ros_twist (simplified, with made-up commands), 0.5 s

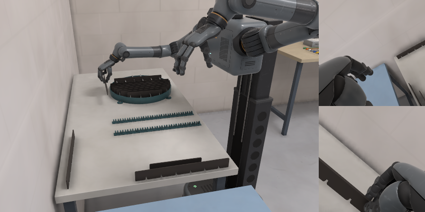R 637 -472 111, 6 1 -100, 100 -4 6, 0, tips 17 40 123, 24 55 125, 6 54 124, -13 42 57. L 470 415 454, 0 1 -100, -100 -9 0, 96, tips 17 13 122, 29 -106 123, 6 -107 125, -18 -107 121. Base. Camera 850 1177 725, -29 -85 -44, -94 33 0

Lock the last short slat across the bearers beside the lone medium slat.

right_twist: {linear: {x: -0.027, y: -0.017, z: 0.033}, angular: {x: 0.00, y: 0.00, z: -0.15}}
right_gripper: {position: 0.000}
right_thumb: {thumb_x: 0.000, thumb_y: 0.000, thumb_z: 0.000}
right_index: {index_x: 0.000, index_y: 0.000, index_z: 0.000}
right_middle: {middle_x: 0.000, middle_y: 0.000, middle_z: 0.000}
right_ring: {ring_x: 0.000, ring_y: 0.000, ring_z: 0.000}
left_twist: {linear: {x: 0.000, y: 0.000, z: 0.000}, angular: {x: 0.00, y: 0.00, z: 0.00}}
left_gripper: {position: 0.096}
left_thumb: {thumb_x: 0.000, thumb_y: 0.000, thumb_z: 0.000}
left_index: {index_x: 0.000, index_y: 0.000, index_z: 0.000}
left_middle: {middle_x: 0.000, middle_y: 0.000, middle_z: 0.000}
left_ring: {ring_x: 0.000, ring_y: 0.000, ring_z: 0.000}
cmd_vel: {linear: {x: 0.000, y: 0.000}, angular: {z: 0.000}}
